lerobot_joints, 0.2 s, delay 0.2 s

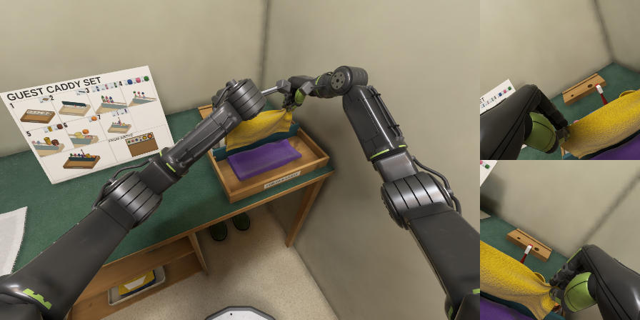R joints 60 21 -31 62 55 -57 -9, 711 -156 194, 22 25 -94, 87 39 31, 0, tips 15 31 124, 23 46 124, 4 45 125, -13 47 122, -28 49 109. L joints 59 1 -50 82 -3 -95 69, 632 15 209, 31 -1 -95, -87 -40 -28, 1, tips 14 -31 124, 17 -47 124, 5 -46 125, -13 -47 122, -28 -49 109. Torso joints 433. Base. Head 0 48. Camera 104 -1 600, 67 0 -75, 0 -100 0
{"right_j1.pos": 59.7, "right_j2.pos": 20.9, "right_j3.pos": -30.7, "right_j4.pos": 62.4, "right_j5.pos": 55.2, "right_j6.pos": -57.3, "right_j7.pos": -8.6, "right_grip.pos": 0, "right_thumb_x.pos": 15.0, "right_thumb_y.pos": 31.5, "right_thumb_z.pos": 123.9, "right_index_x.pos": 23.1, "right_index_y.pos": 46.1, "right_index_z.pos": 124.3, "right_middle_x.pos": 4.5, "right_middle_y.pos": 45.3, "right_middle_z.pos": 125.0, "right_ring_x.pos": -12.8, "right_ring_y.pos": 46.8, "right_ring_z.pos": 121.7, "right_little_x.pos": -27.6, "right_little_y.pos": 48.9, "right_little_z.pos": 109.5, "left_j1.pos": 59.4, "left_j2.pos": 0.9, "left_j3.pos": -50.3, "left_j4.pos": 81.6, "left_j5.pos": -3.3, "left_j6.pos": -95.5, "left_j7.pos": 69.3, "left_grip.pos": 1, "left_thumb_x.pos": 13.7, "left_thumb_y.pos": -30.7, "left_thumb_z.pos": 124.1, "left_index_x.pos": 17.3, "left_index_y.pos": -47.2, "left_index_z.pos": 124.3, "left_middle_x.pos": 4.5, "left_middle_y.pos": -46.4, "left_middle_z.pos": 125.4, "left_ring_x.pos": -13.0, "left_ring_y.pos": -47.3, "left_ring_z.pos": 121.5, "left_little_x.pos": -27.6, "left_little_y.pos": -49.0, "left_little_z.pos": 108.8, "t1.pos": 433.3, "forward.pos": 0.0, "left.pos": 0.0, "turn_left.pos": 0.0, "pan.pos": 0.0, "tilt.pos": 48.1}

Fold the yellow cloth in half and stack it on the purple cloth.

{"right_j1.pos": 58.5, "right_j2.pos": 20.3, "right_j3.pos": -30.8, "right_j4.pos": 61.0, "right_j5.pos": 55.1, "right_j6.pos": -55.2, "right_j7.pos": -10.0, "right_grip.pos": 0, "right_thumb_x.pos": 17.4, "right_thumb_y.pos": 49.8, "right_thumb_z.pos": 117.7, "right_index_x.pos": 19.9, "right_index_y.pos": 37.0, "right_index_z.pos": 120.4, "right_middle_x.pos": 4.8, "right_middle_y.pos": 41.0, "right_middle_z.pos": 122.6, "right_ring_x.pos": -12.8, "right_ring_y.pos": 47.6, "right_ring_z.pos": 121.7, "right_little_x.pos": -27.6, "right_little_y.pos": 49.2, "right_little_z.pos": 109.4, "left_j1.pos": 57.8, "left_j2.pos": 1.1, "left_j3.pos": -50.9, "left_j4.pos": 80.8, "left_j5.pos": -4.3, "left_j6.pos": -93.5, "left_j7.pos": 70.3, "left_grip.pos": 0, "left_thumb_x.pos": 17.4, "left_thumb_y.pos": -51.0, "left_thumb_z.pos": 117.2, "left_index_x.pos": 19.9, "left_index_y.pos": -36.8, "left_index_z.pos": 119.8, "left_middle_x.pos": 4.9, "left_middle_y.pos": -41.2, "left_middle_z.pos": 122.3, "left_ring_x.pos": -12.9, "left_ring_y.pos": -48.0, "left_ring_z.pos": 121.5, "left_little_x.pos": -27.8, "left_little_y.pos": -49.4, "left_little_z.pos": 108.7, "t1.pos": 433.3, "forward.pos": 0.0, "left.pos": 0.1, "turn_left.pos": 0.0, "pan.pos": 0.0, "tilt.pos": 48.1}
